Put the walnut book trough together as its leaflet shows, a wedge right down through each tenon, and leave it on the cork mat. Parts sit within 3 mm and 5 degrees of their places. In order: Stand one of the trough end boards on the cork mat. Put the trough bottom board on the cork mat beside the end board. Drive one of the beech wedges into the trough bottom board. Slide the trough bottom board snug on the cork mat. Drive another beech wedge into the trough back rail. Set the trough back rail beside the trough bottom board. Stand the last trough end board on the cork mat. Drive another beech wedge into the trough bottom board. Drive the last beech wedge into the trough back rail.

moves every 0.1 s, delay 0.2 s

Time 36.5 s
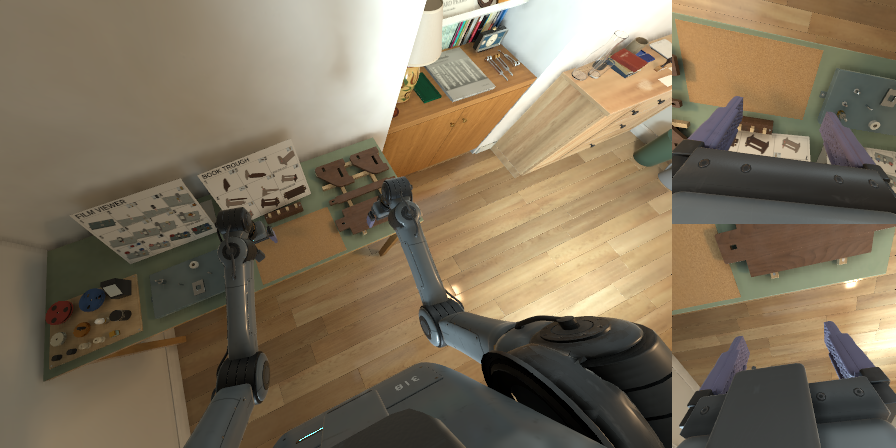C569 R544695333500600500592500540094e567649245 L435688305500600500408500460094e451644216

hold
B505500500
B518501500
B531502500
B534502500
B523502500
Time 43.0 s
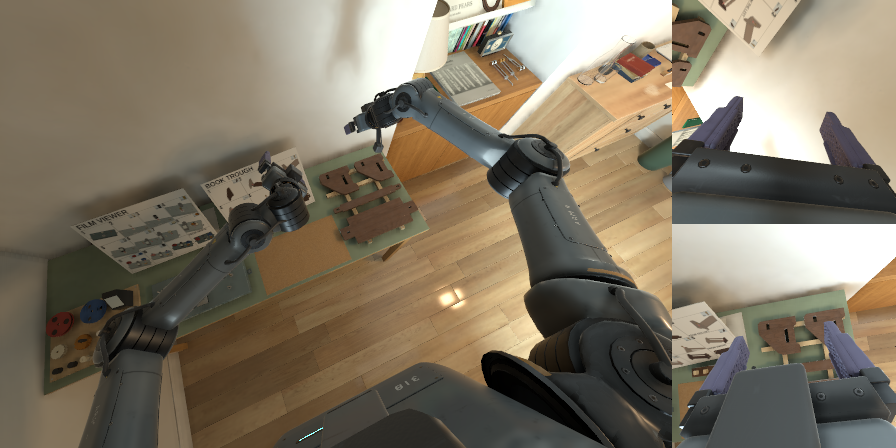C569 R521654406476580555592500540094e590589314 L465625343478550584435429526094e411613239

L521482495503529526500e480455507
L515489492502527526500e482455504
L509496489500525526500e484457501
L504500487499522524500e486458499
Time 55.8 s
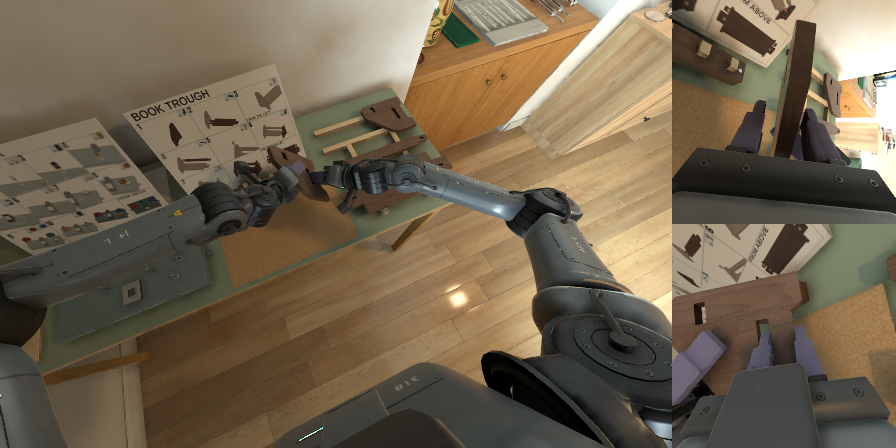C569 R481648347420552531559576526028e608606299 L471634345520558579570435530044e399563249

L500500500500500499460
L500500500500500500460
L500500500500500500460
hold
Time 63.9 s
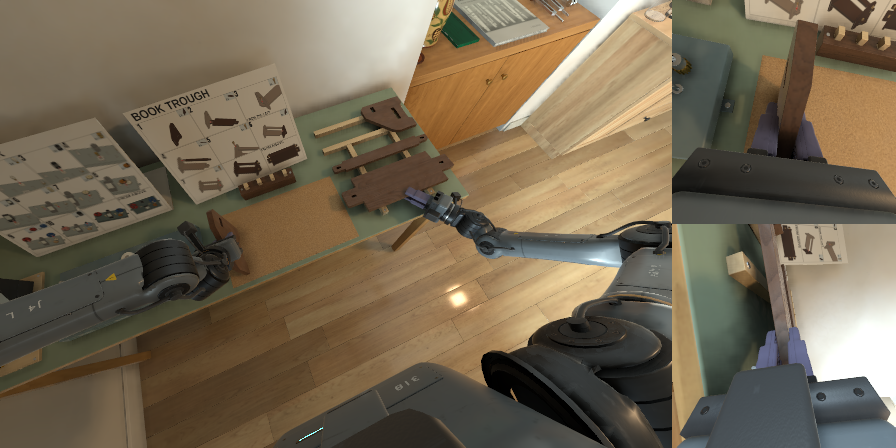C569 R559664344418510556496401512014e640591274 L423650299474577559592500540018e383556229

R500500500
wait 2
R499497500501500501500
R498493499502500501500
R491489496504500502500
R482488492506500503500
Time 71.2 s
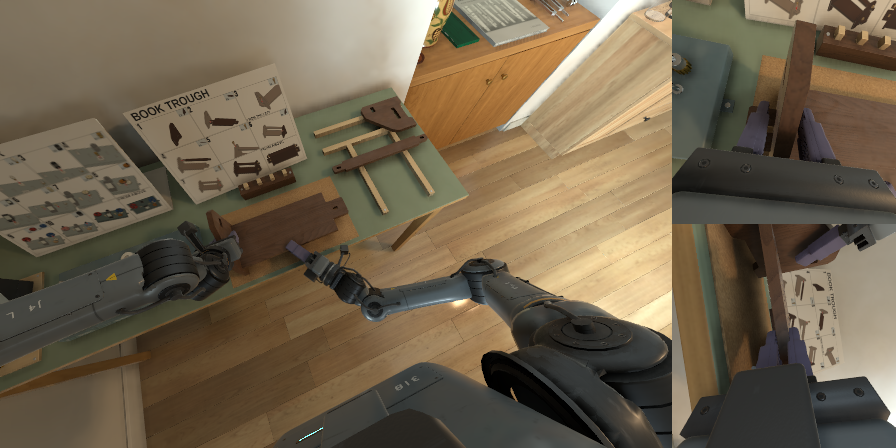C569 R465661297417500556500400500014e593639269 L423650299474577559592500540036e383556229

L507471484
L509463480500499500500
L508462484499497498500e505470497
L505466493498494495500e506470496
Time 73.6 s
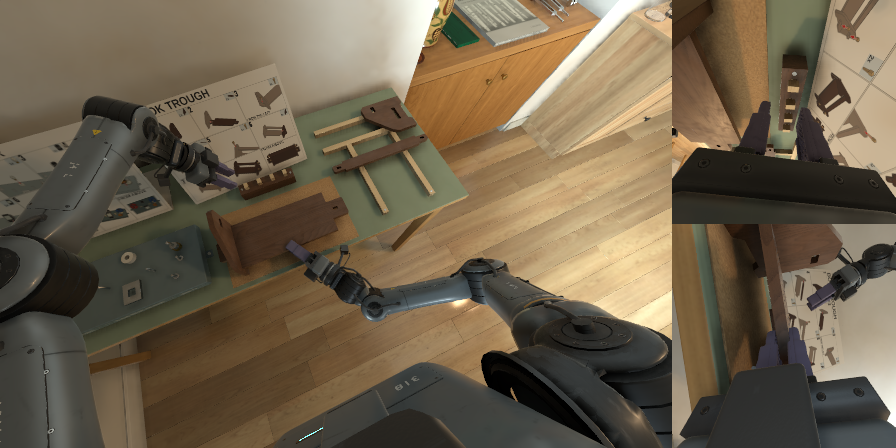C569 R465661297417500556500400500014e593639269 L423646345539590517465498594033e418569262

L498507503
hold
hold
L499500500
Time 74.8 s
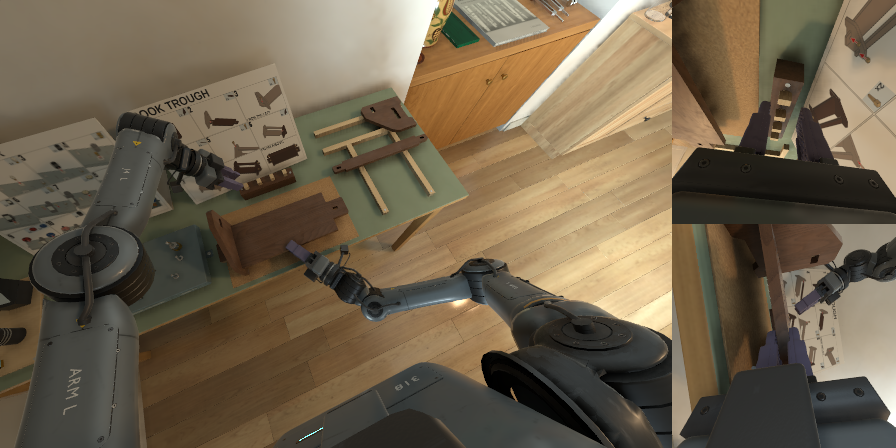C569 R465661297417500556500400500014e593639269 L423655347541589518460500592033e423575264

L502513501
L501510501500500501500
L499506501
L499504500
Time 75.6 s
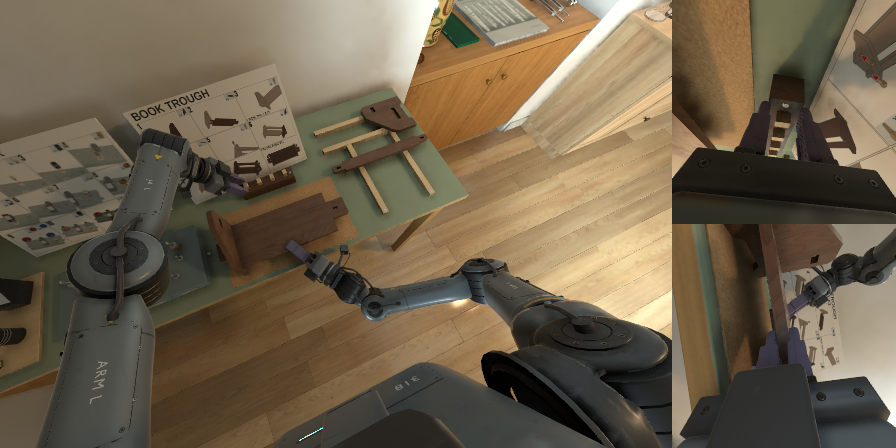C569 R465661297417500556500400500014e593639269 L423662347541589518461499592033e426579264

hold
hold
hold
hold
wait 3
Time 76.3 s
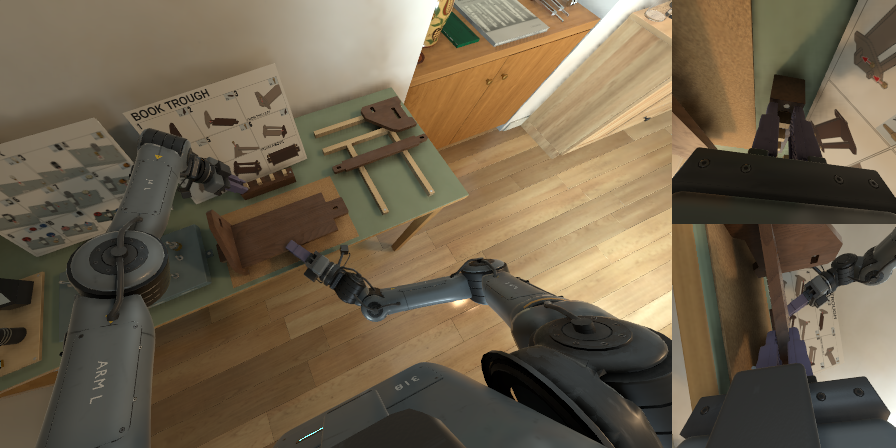C569 R465661297417500556500400500014e593639269 L423662347541589518461500592017e426579264

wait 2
L500497501
L500493501
L500486500
L499480499
L494477496
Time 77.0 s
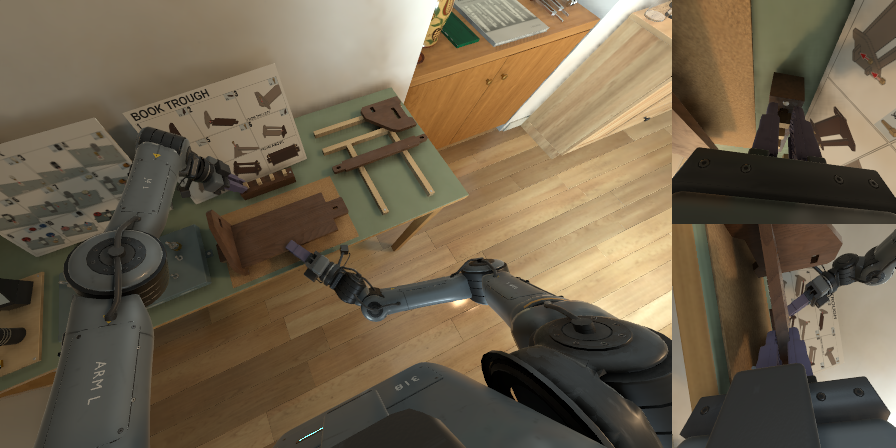C569 R465661297417500556500400500014e593639269 L423660347541589518461499592017e425577264

L490477490
L481481480500500499500
L472485472
L465488465
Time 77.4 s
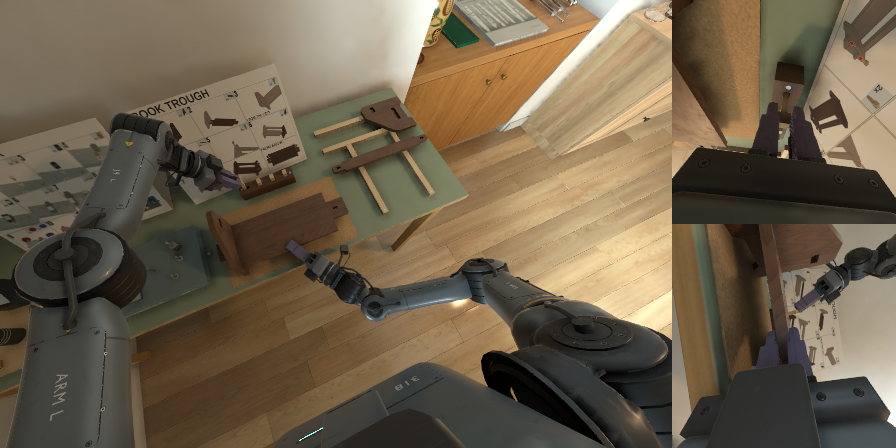C569 R465661297417500556500400500014e593639269 L420651344541589518461499592017e413570259

L463491462
L468494459
L477496457
L490498453
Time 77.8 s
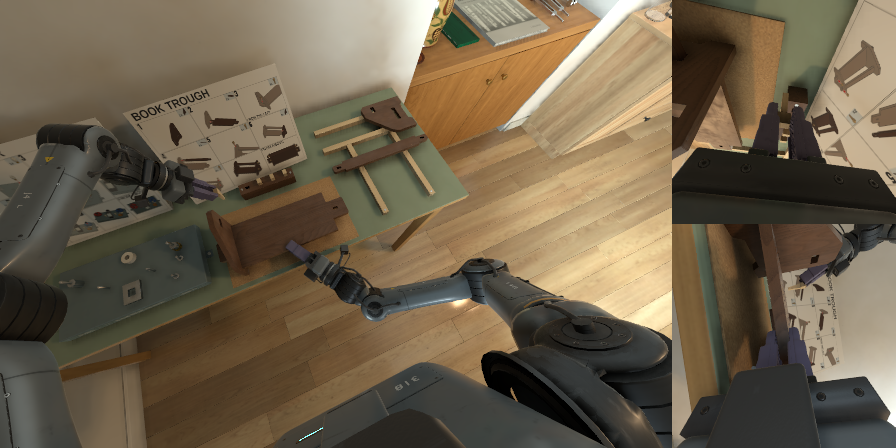C569 R465661297417500556500400500014e593639269 L405646329541589519461499592017e392569242

L503499451499500499500
L515500451
L523501453
L527502462498500498500
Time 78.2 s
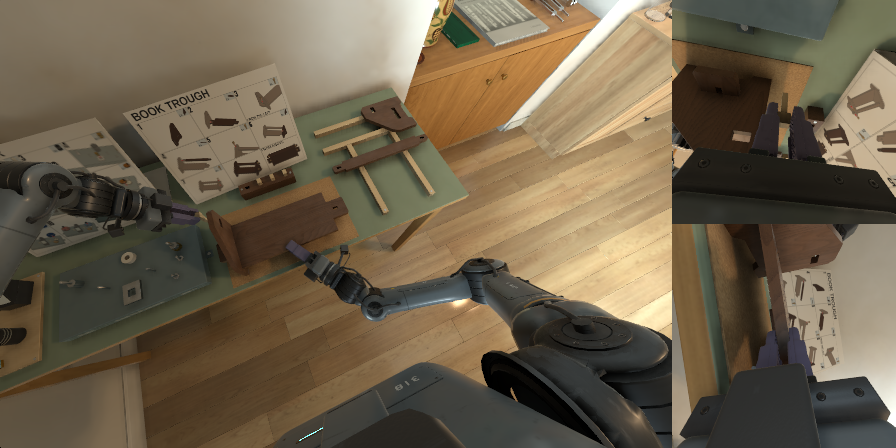C569 R465661297417500556500400500014e593639269 L402645308541589518460500592017e378571219

L528503473497500497500e494502482
L525504487496501497500
L519504497496501497500
L512502501
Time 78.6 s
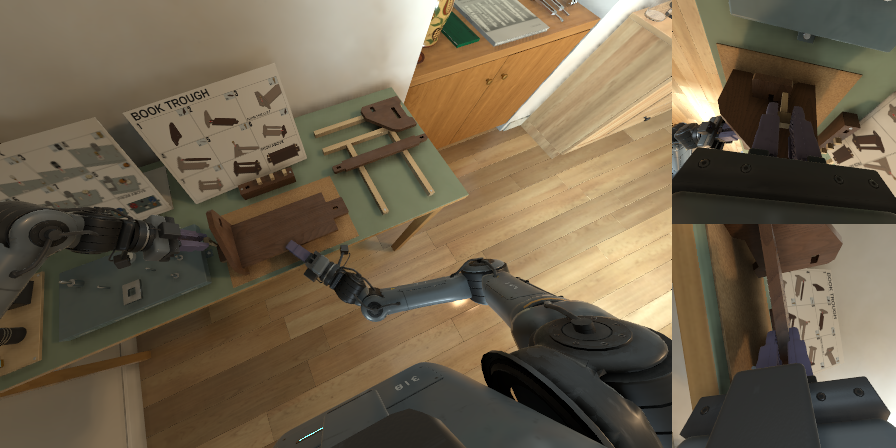C569 R465661297417500556500400500014e593639269 L412646294543589516460503592017e375572210

L506501501
hold
hold
hold
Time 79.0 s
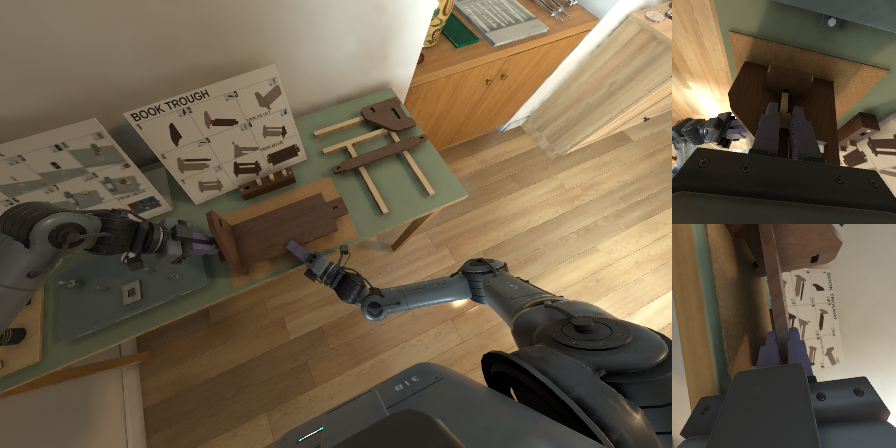C569 R465661297417500556500400500014e593639269 L418647293545588513461507592017e375574212

L500501501500500501500
L501503502499500502500
L502504502499500503500
L502504501
L501503500
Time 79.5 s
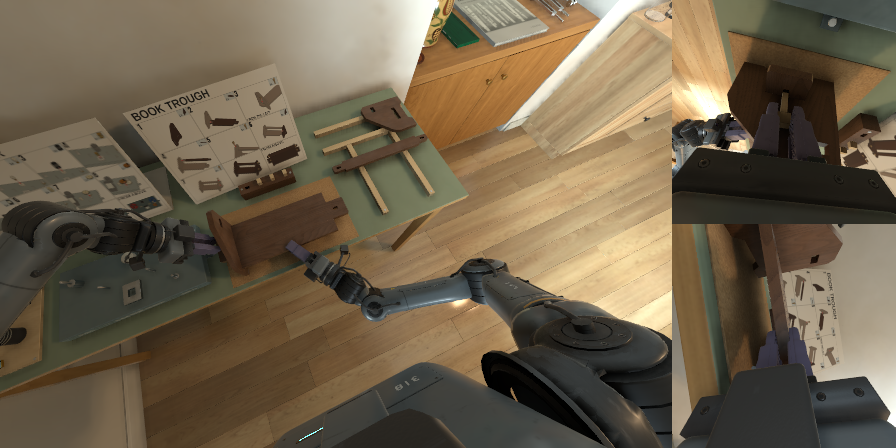C569 R465661297417500556500400500014e593639269 L419648293544589512461507592017e376574213

L499502500
L499501501
L499501502
L499501502
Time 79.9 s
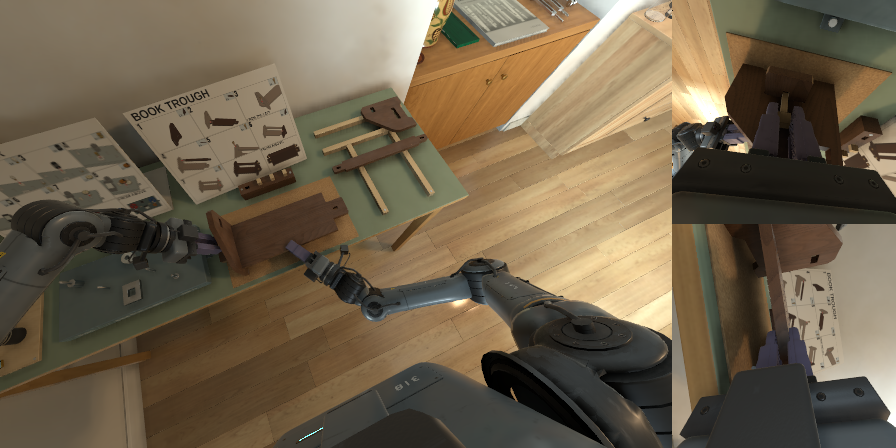C569 R465661297417500556500400500014e593639269 L419649293543590512460506592017e376574213

L499501502
L499501501501500501500
L500502500503500502500
L501502499504499502500
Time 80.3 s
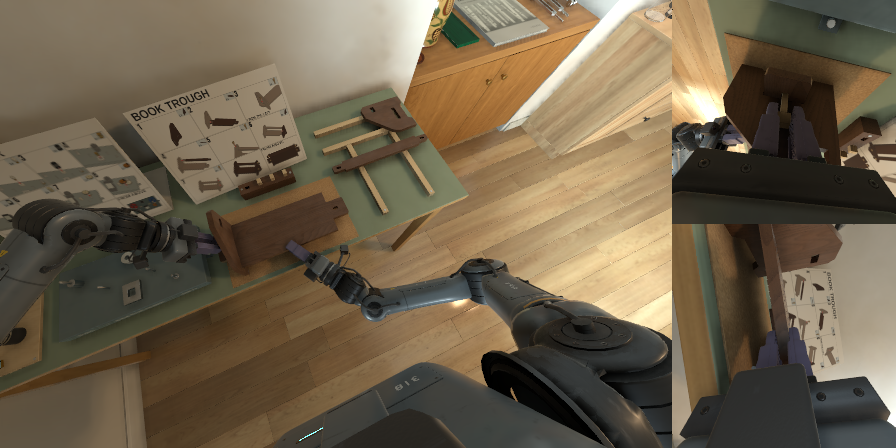C569 R465661298417500557500400500014e593639269 L419650294543590512461507592017e376574214

L501502498504499502500
L501503498503500501500
L501504499
L500505500500500501500
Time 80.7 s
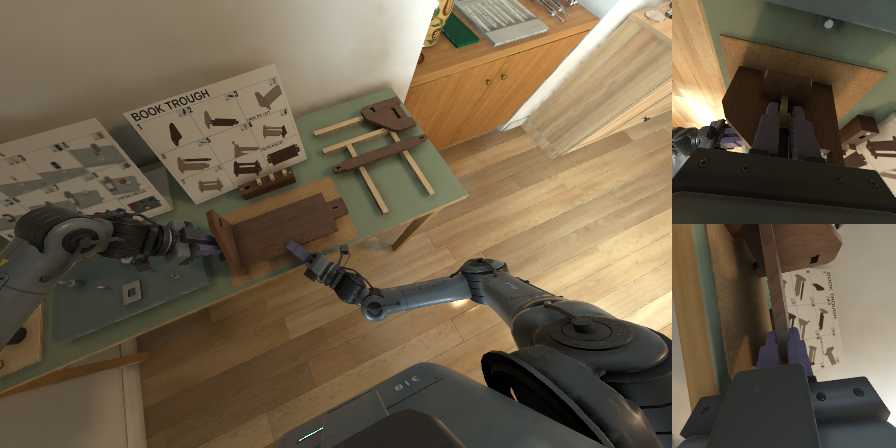C569 R465661297417500556500400500014e593639269 L419651293540590517460501592017e375575211

L500506500
L500506500
L500506500
L500506500
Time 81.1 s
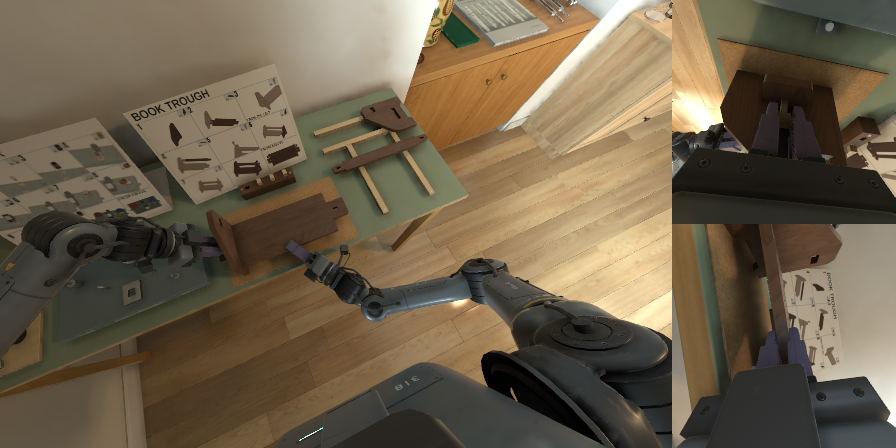C569 R465661297417500556500400500014e593639269 L419653293539590517460500592017e375576210

L500506500
L500505501
L500505501
L500505500
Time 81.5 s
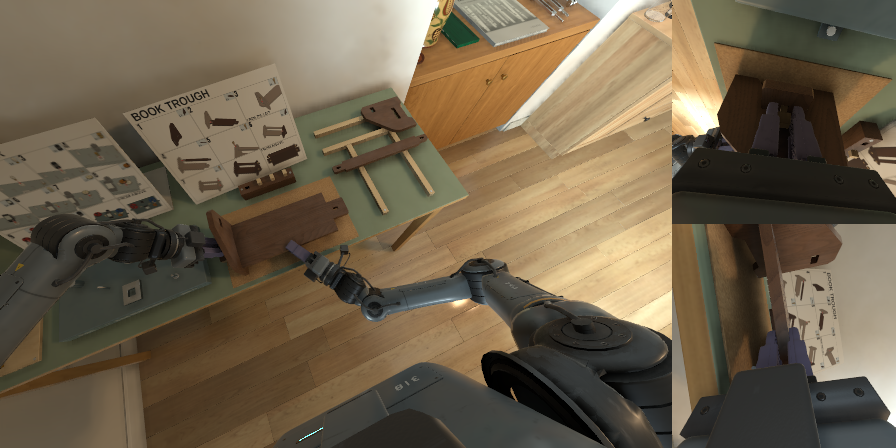C569 R465661297417500556500400500014e593639269 L419655293539590517460500592017e376577211

L500505500
L499504500
hold
hold
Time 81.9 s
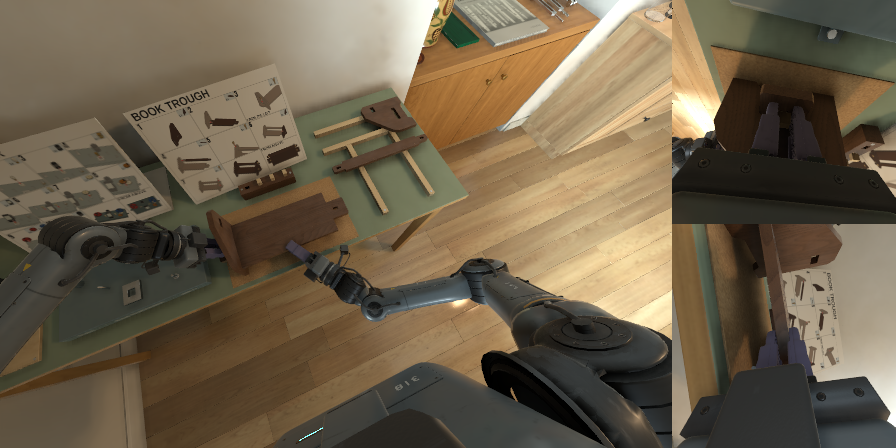C569 R465661297417500556500400500014e593639269 L419658293539590517460500592017e376578211

L500500500500500501517
hold
L500500500500500500500
hold
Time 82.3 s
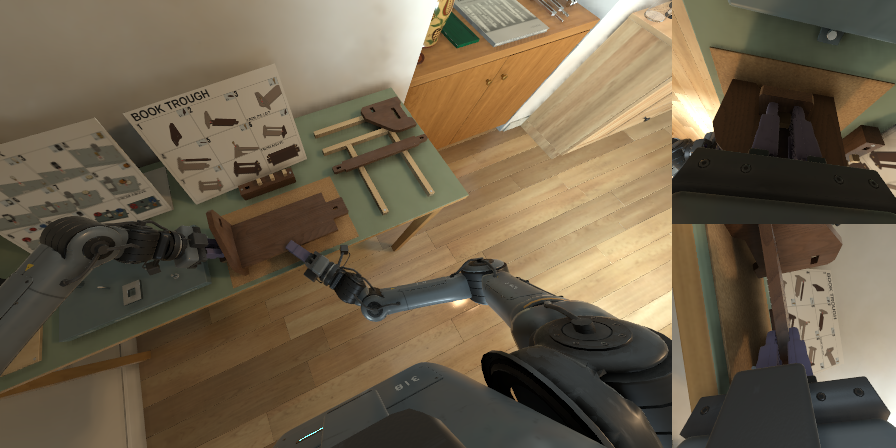C569 R465661297417500556500400500014e593639269 L419658293539591517460500592017e376578211

L500501499
hold
hold
L499499499
R500499500500500500540 L497495499
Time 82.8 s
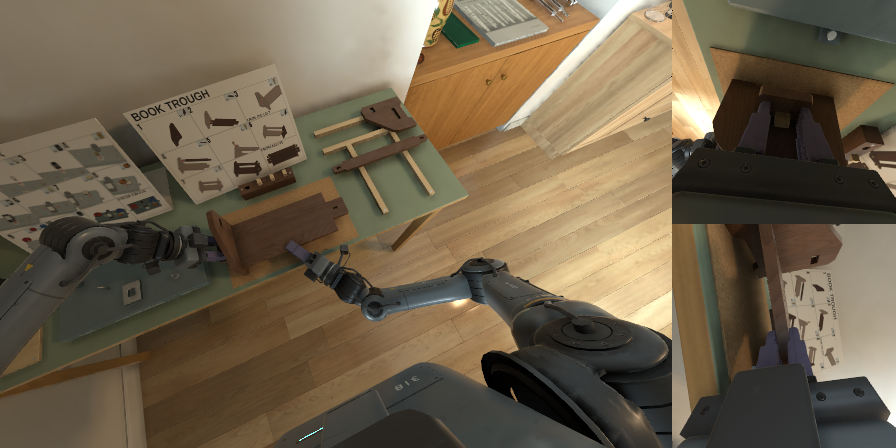C569 R465661297417500556500400500014e593639269 L419658293539590517460500592034e376578211

R501499500500500500540 L492488501
R501500500500500500540 L487482505
R501500499501500500540 L481478512
R501499499501500500540 L478477521
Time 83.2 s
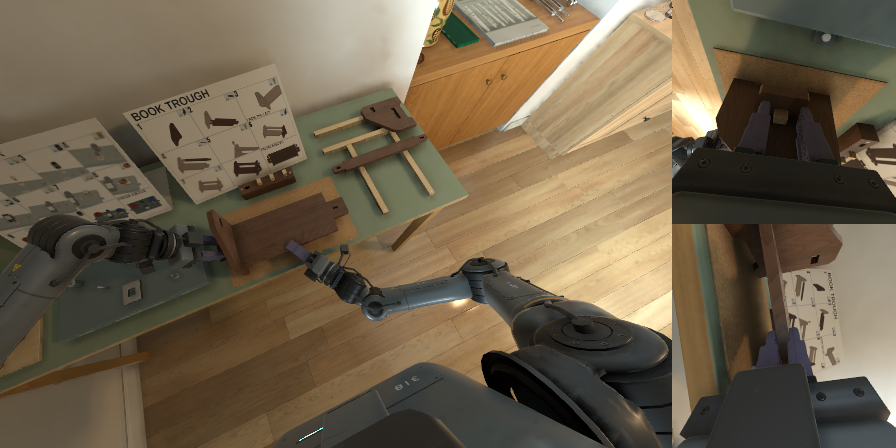C569 R466661297417500556500400501023e593639269 L416653293539590517460500592034e375576210

R501499500500500500529 L478480531e508487526
R501499500 L481485539e513488537
L486491545e520489543
R502500499 L493496546
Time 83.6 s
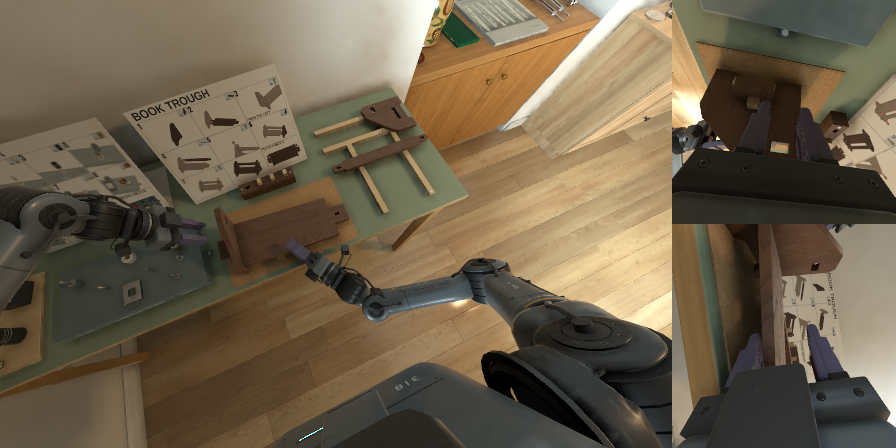C569 R466661297417500556500400500056e594638269 L407645304539590517460500592034e377572217

L503499546501500499500
R502501499 L514502544
R503501498 L523504542501500498500
R506500496 L529505542501500498500
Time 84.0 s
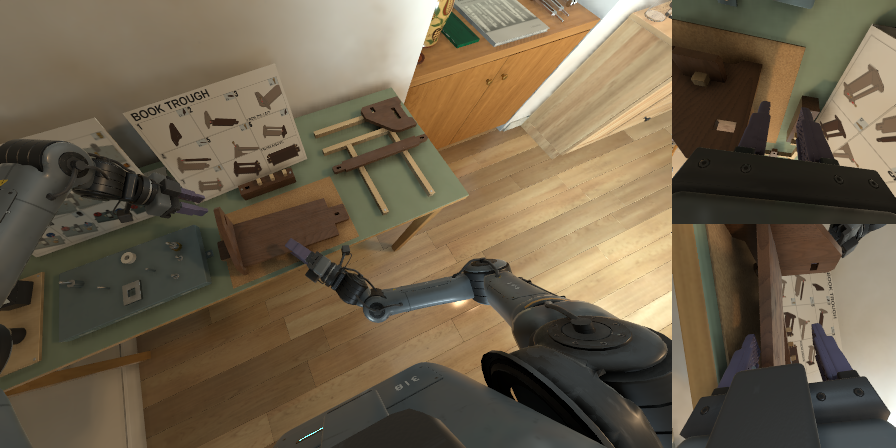C569 R466660297417500556500400500066e594638269 L406643324541590518460500592034e388568237

R511500492 L532508539501500498500
R517500489e513496498 L535511536502499497500
R523497486e518493498 L534513530502499497500
R526492486500500501496e523491497 L531513524501500498500
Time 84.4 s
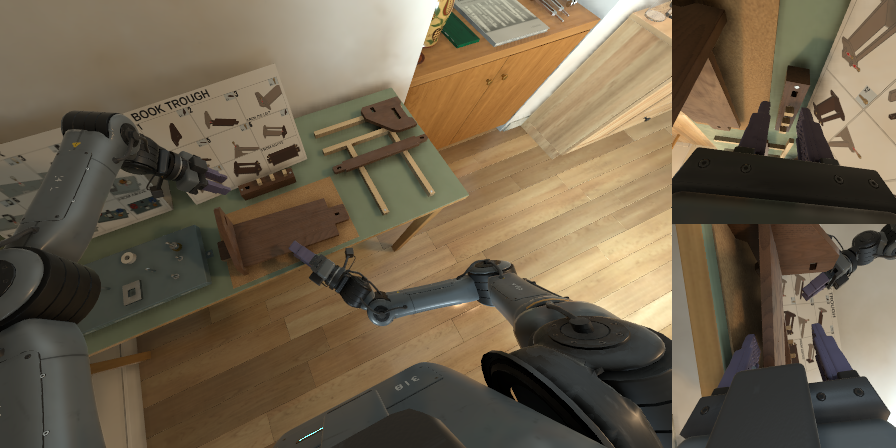C569 R471660294417500556500400500066e598637268 L421647343545587519460500592034e413570259

R527482491500500500500e526487500 L523510517501500499500
R527474499498500499500e528481506 L514506511501500499500
R523473513494500498500 L505502506
R521476527489500496500
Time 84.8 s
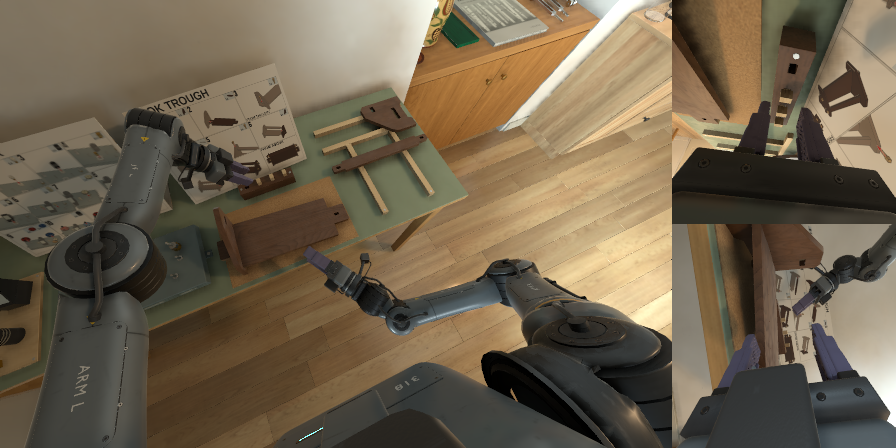C569 R483653290417502556499400502062e610631269 L432651351547586520461500592034e428574266

R519483539484499494500
R517491546480499492500
R516494549478499491500
R517495549477499491500
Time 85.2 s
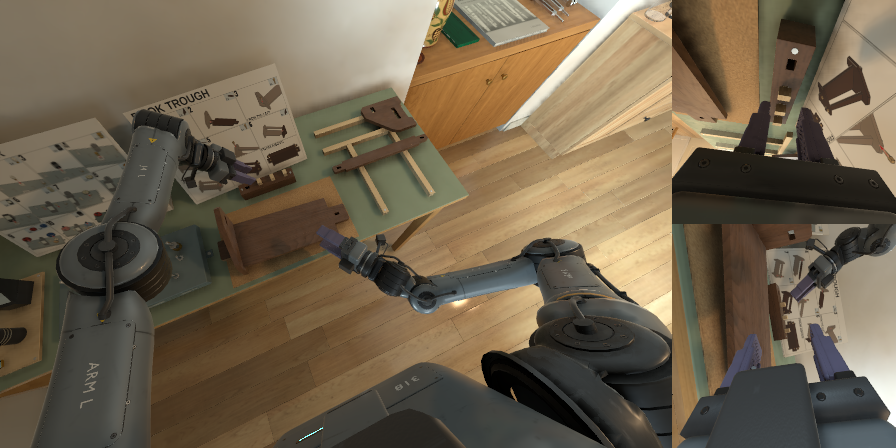C569 R491646305418522553490404525062e622614280 L432652352547586520461500592034e428575266

R519497549477499491500
R520499549477499490500
R521503547477500490500
R523507546477500490500
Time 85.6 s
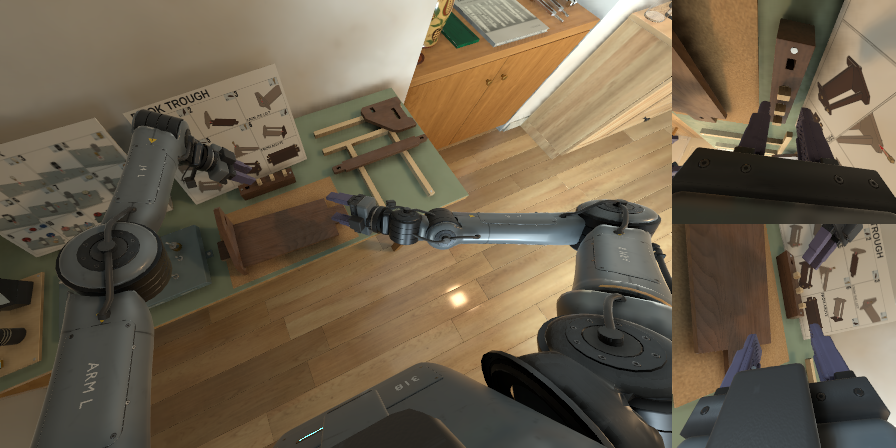C569 R498644325421545542479416551062e627597288 L432652352547586520461500592034e428575266

R524510545477499491500
R524512545478499491500
R524512544479499491500e474495524
R524512543479499491500e467494527 L500500500
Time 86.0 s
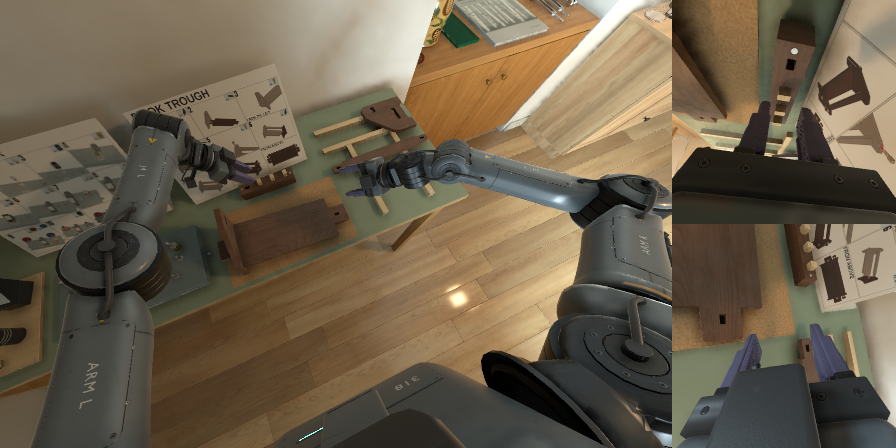C569 R508647346429567522469442575062e625588295 L432652352547586520460500592034e428575266

R523511540480500491500e461491529
R520510536482500492500e456484530
R517508531485499493500e454479526
R515506526488500494500e455479521
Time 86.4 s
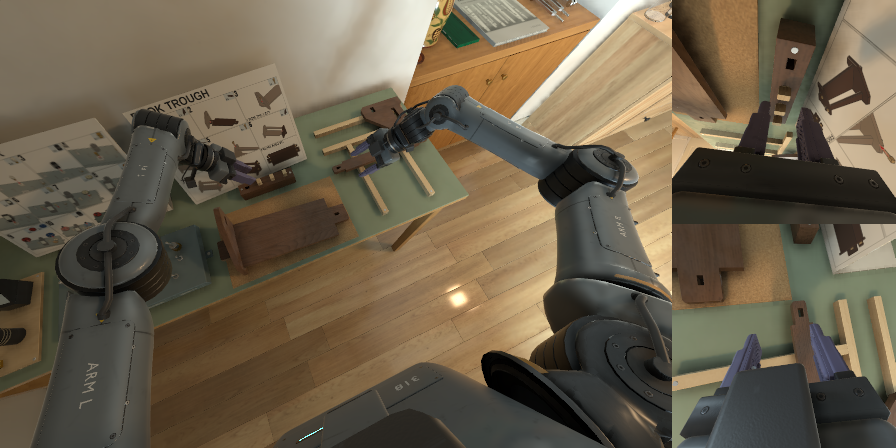C569 R519652366439579496462475589062e606583310 L432651352547586520460500592034e428574266

R513506522490500495500e451483518
R512506519491500496500e444487516
R510505517492500496500e439489511
R508503515494500497500e441498505
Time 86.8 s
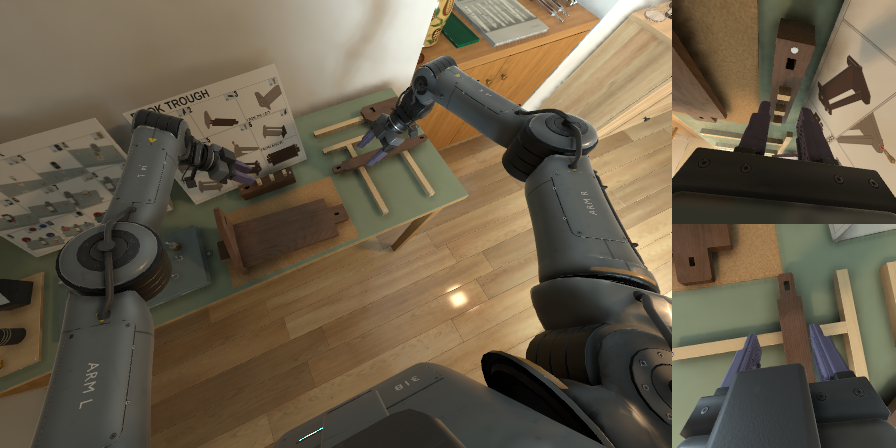C569 R525655376445581482460494592062e583575318 L432652352547586520461500592034e428575266

R506500511497500498500e461503502
R503500504e484503500
hold
hold
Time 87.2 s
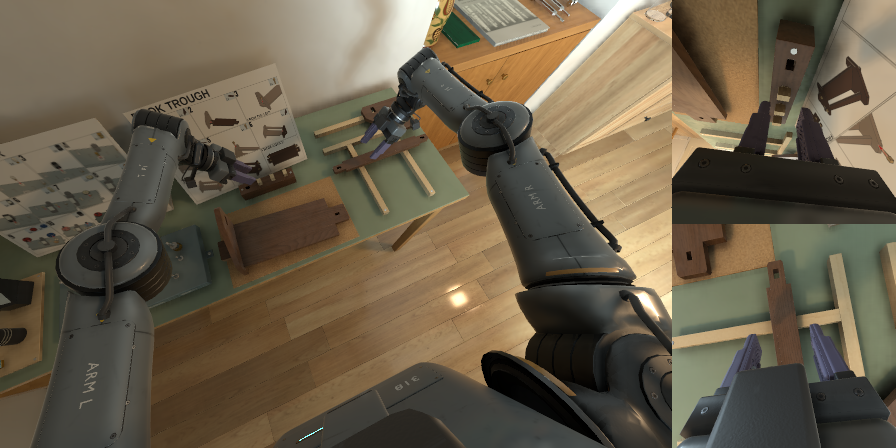C569 R527655380447582477460500592062e566575320 L432651352547586520461500592034e428574266

hold
hold
R500503500 L500503500
R499507500 L501506500
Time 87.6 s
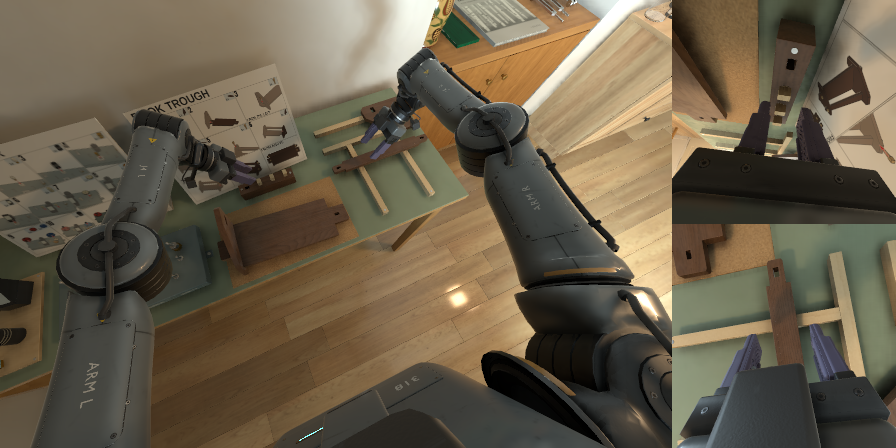C569 R527655380447582477460500592062e566575320 L432652352547586520461500592034e428575266

R497513498 L503510500
R495518498 L503513501
R495519498 L503515501
R496518498 L502514501
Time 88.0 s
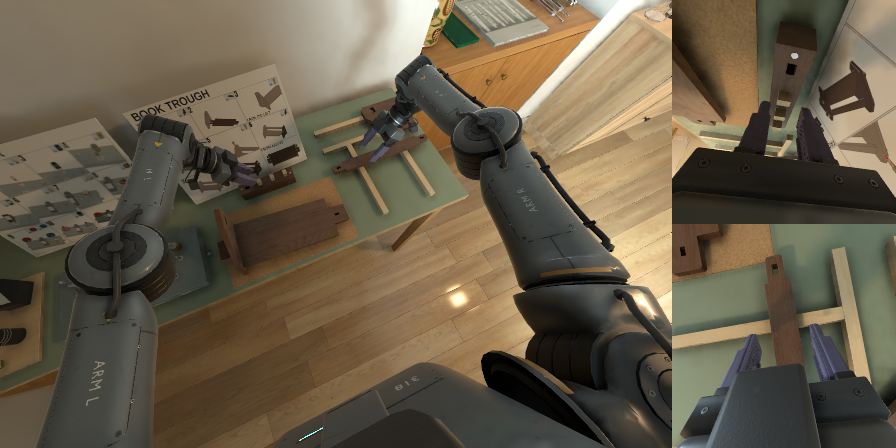C569 R526660380447582477460500592062e564579319 L433656352547586520461500592034e429577266

R498515500 L501513500
R500513500 L501510500
R500509500 L500506501
R500505501 L500504501
